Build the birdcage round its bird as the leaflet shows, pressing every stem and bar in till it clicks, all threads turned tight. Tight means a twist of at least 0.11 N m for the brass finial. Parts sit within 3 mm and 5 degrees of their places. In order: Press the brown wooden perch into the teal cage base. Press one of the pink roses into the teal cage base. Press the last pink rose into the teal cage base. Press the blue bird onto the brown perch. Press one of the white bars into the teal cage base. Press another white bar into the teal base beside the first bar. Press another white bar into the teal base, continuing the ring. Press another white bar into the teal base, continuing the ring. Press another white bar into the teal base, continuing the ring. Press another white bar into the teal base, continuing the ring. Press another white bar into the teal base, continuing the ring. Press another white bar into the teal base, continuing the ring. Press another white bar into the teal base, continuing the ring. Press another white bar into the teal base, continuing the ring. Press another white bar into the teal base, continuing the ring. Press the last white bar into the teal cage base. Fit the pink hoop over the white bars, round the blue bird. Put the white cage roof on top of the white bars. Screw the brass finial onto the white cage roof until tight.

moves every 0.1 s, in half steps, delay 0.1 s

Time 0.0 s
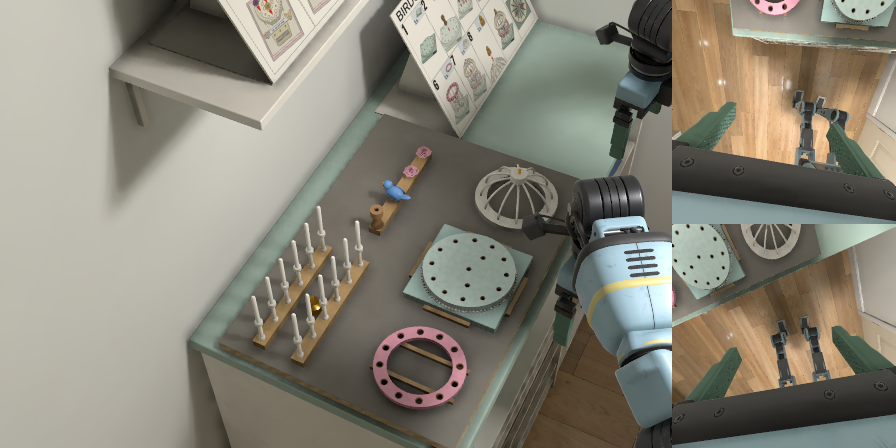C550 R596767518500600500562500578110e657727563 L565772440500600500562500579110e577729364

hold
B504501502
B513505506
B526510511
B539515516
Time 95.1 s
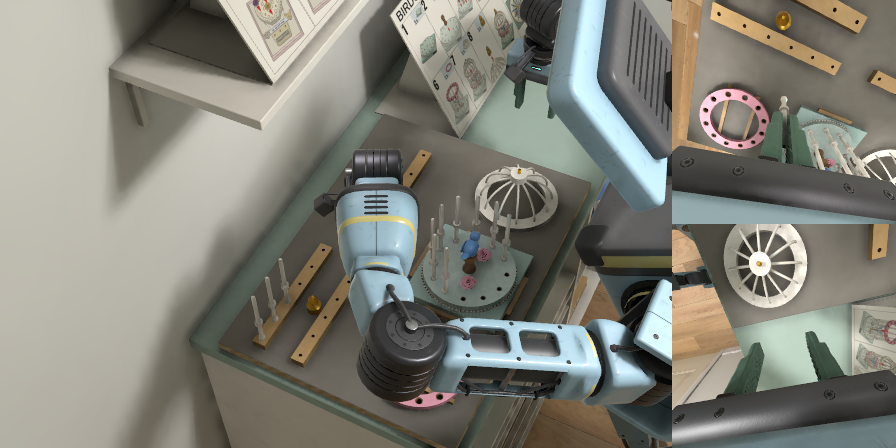C550 R569804571500600500413500549051e634760611 L499806487499600500533500594006e502750411

L612492489e506480498
L613492497e505478515
L612494508e504480537
L609494519e505476555
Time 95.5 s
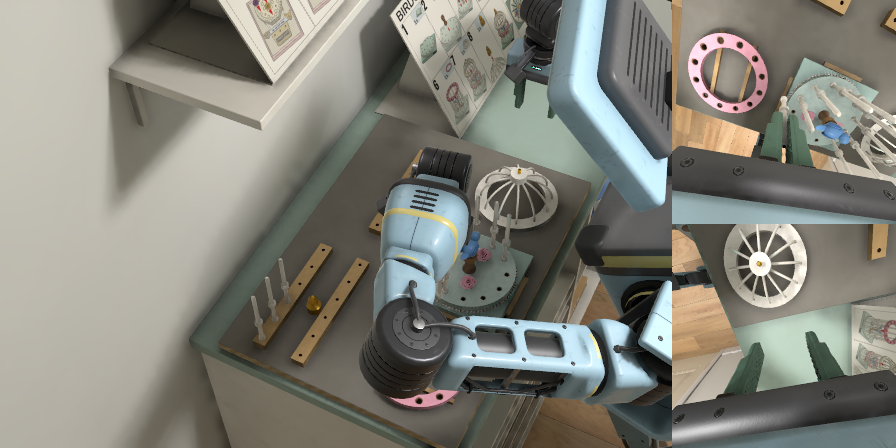C550 R569804571500600500413500549051e634759611 L523804485499600500533500594006e504746410

L603498538e508474577
L594504551e512480595
L576508559e514488594
L556512555e516494583
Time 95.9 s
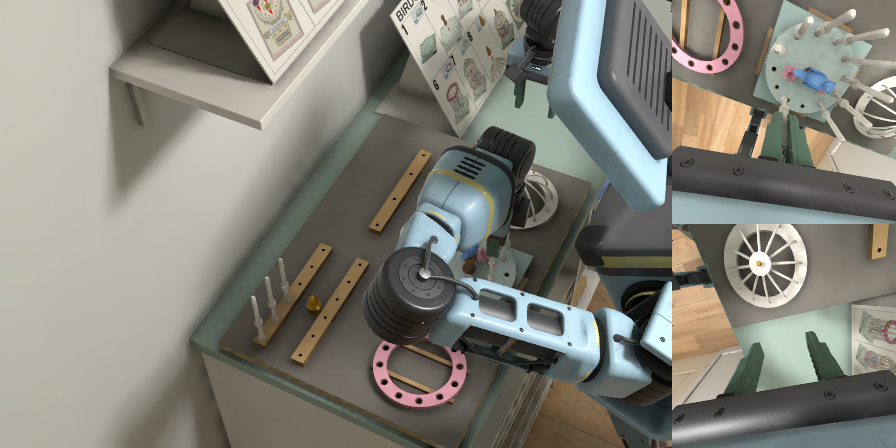C550 R569803571500600500413500549051e634759611 L544804494499600500533500594006e505741425

L531518538
L513522519
L502516506
L500506500
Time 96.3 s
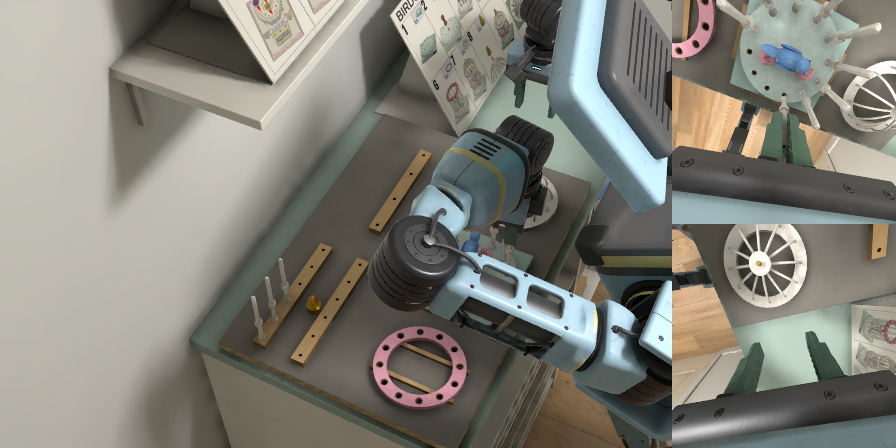C550 R569804571500600500413500549051e634759611 L550808501500600500533500594006e507741438

hold
hold
L498508501
L497516499
L499518498
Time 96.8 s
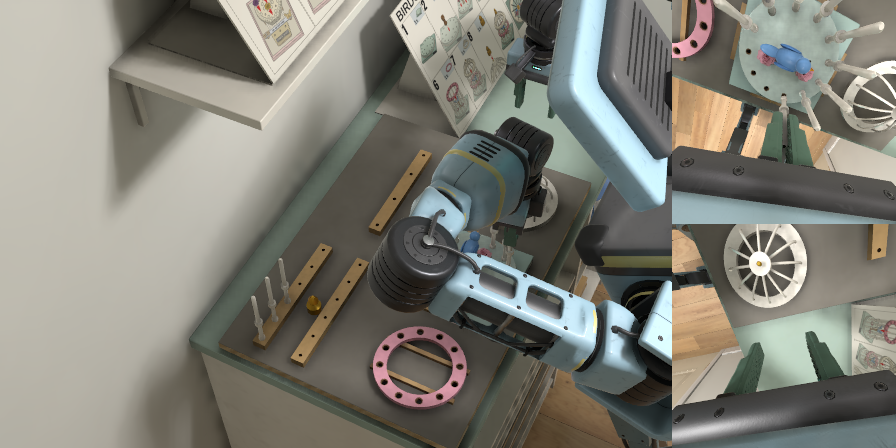C550 R569804571500600500413500549051e634759611 L550809501500600500533500594006e507742438

L500516500
L500516500
L500518500
L500514500
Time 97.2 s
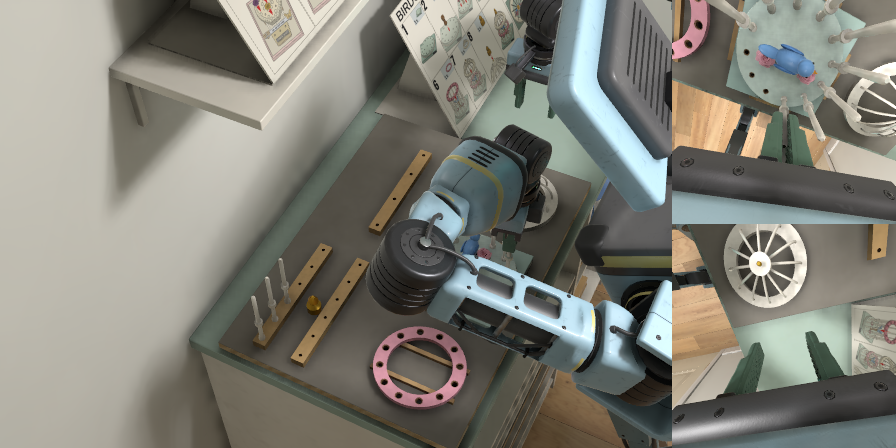C550 R569804571500600500413500549051e634759611 L549813501500600500533500594006e507744439

L500516500
hold
hold
L500506500
L500496500
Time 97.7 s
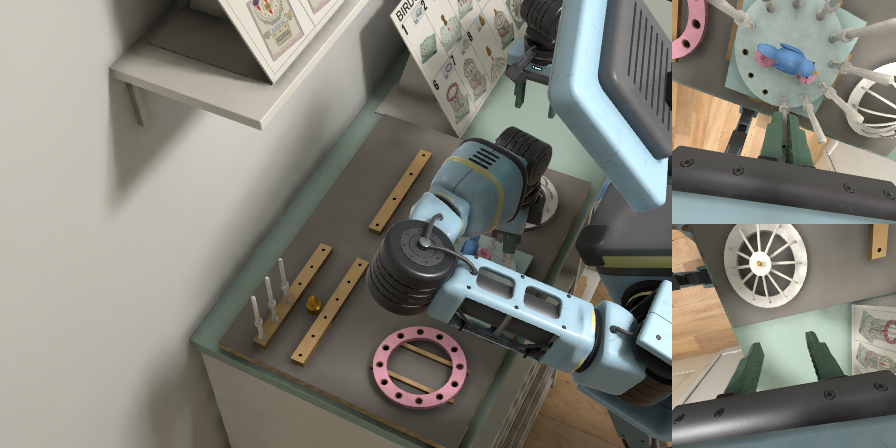C550 R569804571500600500413500549051e634759611 L550813501500600500533500594006e507744439

hold
hold
hold
hold
L500496500499500498511
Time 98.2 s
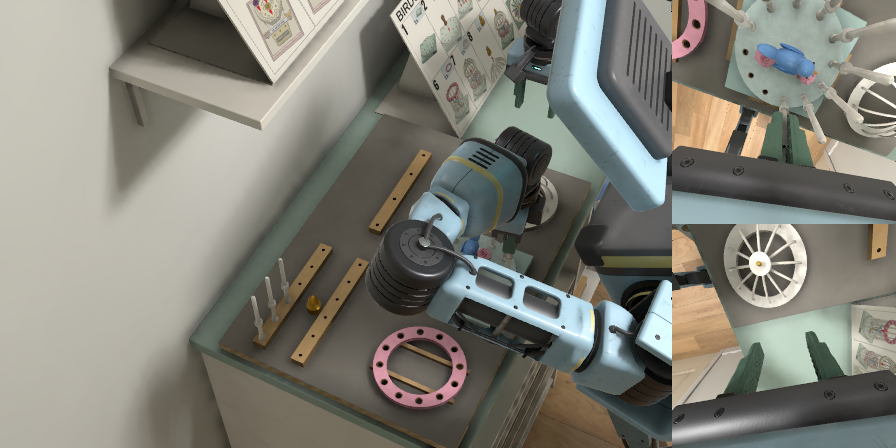C550 R569803571500600500413500549051e634759611 L550813501500600500533500594006e507744439

L500498500
hold
L499496498
L500478500
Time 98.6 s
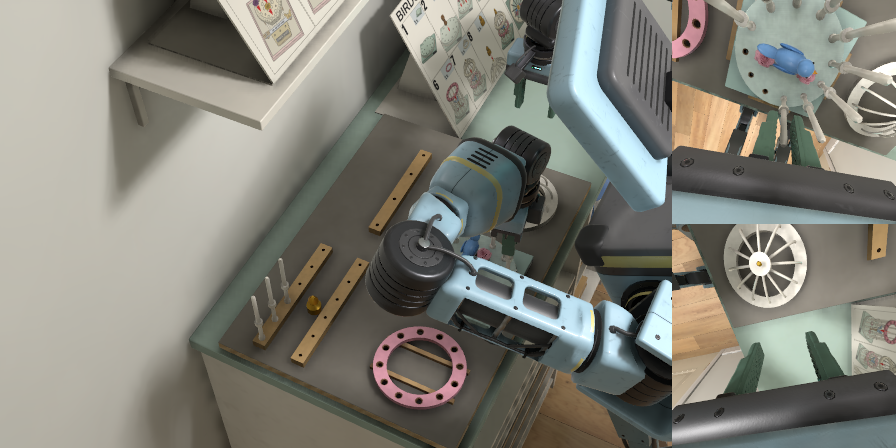C550 R569803571500600500413500549051e634759611 L550813501501600500533500594017e506744439

L498454501
L491426499e513458481
L480408496
L456412493
